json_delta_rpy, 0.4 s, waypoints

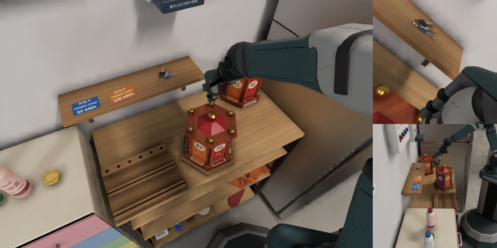R 339 -446 214, -5 8 -100, 51 -86 -9, 0, tips 15 41 124, 23 48 125, 6 49 125. Base. Camera 317 54 730, 13 -58 -80, -98 -20 -1

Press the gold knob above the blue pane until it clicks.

{"arm": {"position": {"x": 0.4, "y": 0.3, "z": -13.8}, "rotation": {"roll": -0.3, "pitch": -0.4, "yaw": 0.0}, "thumb": {"thumb_x": 0.1, "thumb_y": 3.8, "thumb_z": -1.1}, "index": {"index_x": 1.4, "index_y": 0.0, "index_z": 0.0}, "middle": {"middle_x": -1.0, "middle_y": -1.1, "middle_z": -0.2}}, "base": {"forward": 0.1, "left": 0.0, "turn_left": 0.0}}
